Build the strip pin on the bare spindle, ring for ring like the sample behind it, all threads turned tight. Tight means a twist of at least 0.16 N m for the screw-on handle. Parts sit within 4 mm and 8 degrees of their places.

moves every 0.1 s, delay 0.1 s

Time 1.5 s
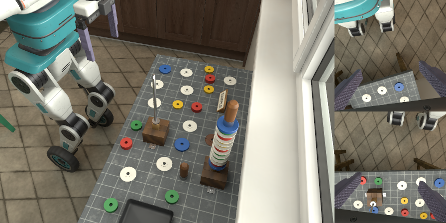C550 R448639437500600500542500591128e391582389 L444638515500600500542500591128e476584581

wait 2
R501502501501502500500
R503506503502504499500
R505509505503506498500e502512497
R506512506505509498500e503518496
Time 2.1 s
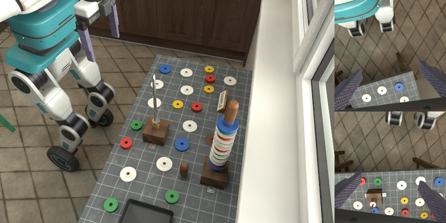C550 R448640437501600501545498589128e391583388 L444638515500600500542500591128e476584581

R508515508506512498500e501521494
R509518509507514497500e501525494
R510520511508517497500e499530493
R511521511510519497500e498532494
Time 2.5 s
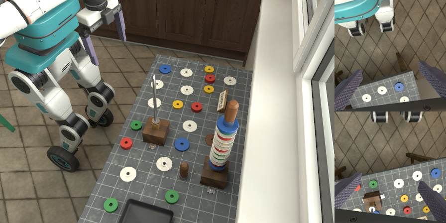C550 R452646441505599510560489580128e392592386 L444638515500600500542500591128e476584581

R511521511511522498500e496535494
R511522510512524498500e493536495 Le500500500
R511523509513526499500e491538496
R511522507514528500500e488539497
